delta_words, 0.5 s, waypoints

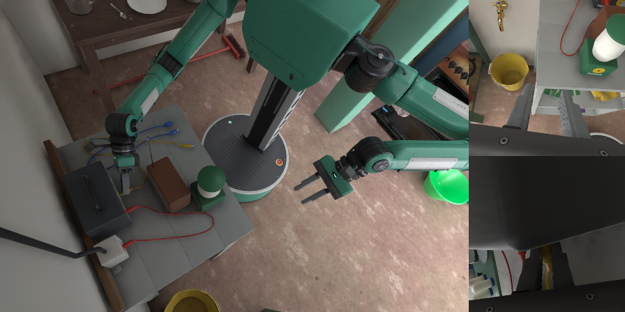R -194 874 286, 7 66 -75, -37 71 60, 12. L 317 685 239, -63 71 -30, -43 0 90, 31. Base. Camera 923, 16 88 44, 98 -18 0

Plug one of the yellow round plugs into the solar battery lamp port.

R left 10 up 1 near 6 tipaway 0 close 12 L right 0 B500500500
